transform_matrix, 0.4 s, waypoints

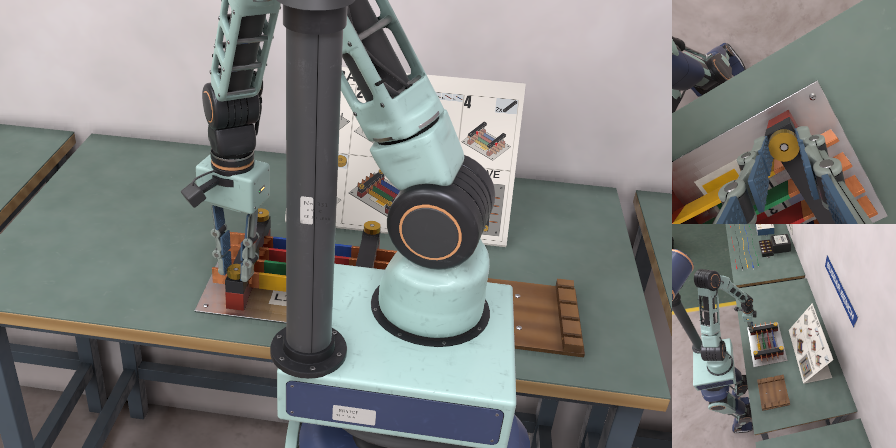R 233 312 87, 0 1 -100, 24 97 1, 27. Base. Camera -785 10 860, 83 12 -55, 16 -99 3
matrix: -0.971 0.240 0.002 0.233 0.240 0.971 0.010 0.312 0.001 0.010 -1.000 0.087; gripper: 0.027
base: 0.000 0.000 0.000

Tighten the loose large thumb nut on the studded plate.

matrix: -0.366 0.930 0.012 0.235 0.930 0.366 -0.001 0.310 -0.005 0.010 -1.000 0.086; gripper: 0.016
